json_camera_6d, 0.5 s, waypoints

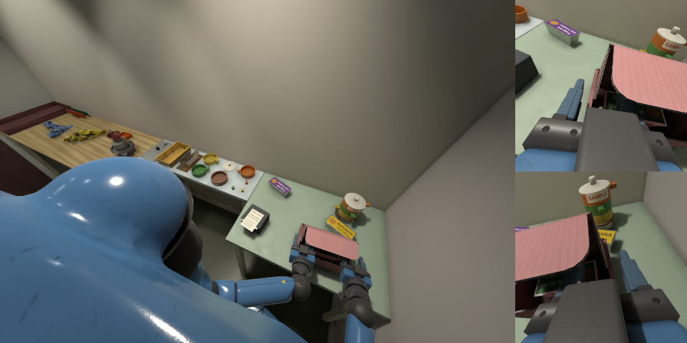R 401 367 732, 35 -34 87, 92 30 -25, 60. L 208 312 782, 30 -37 88, 95 19 -24, 56. Base. Camera 919, 0 -70 -72
{"right": {"position": [0.401, 0.367, 0.732], "rotation": [0.175, -0.889, -0.422, 0.920, 0.301, -0.252], "gripper": 0.060}, "left": {"position": [0.208, 0.312, 0.782], "rotation": [0.084, -0.909, -0.408, 0.952, 0.195, -0.237], "gripper": 0.056}, "base": [0.000, 0.000, 0.000]}

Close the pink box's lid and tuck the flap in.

{"right": {"position": [0.395, 0.372, 0.714], "rotation": [0.159, -0.905, -0.396, 0.930, 0.272, -0.249], "gripper": 0.060}, "left": {"position": [0.202, 0.319, 0.767], "rotation": [0.128, -0.918, -0.376, 0.947, 0.225, -0.228], "gripper": 0.060}, "base": [0.000, 0.000, 0.000]}
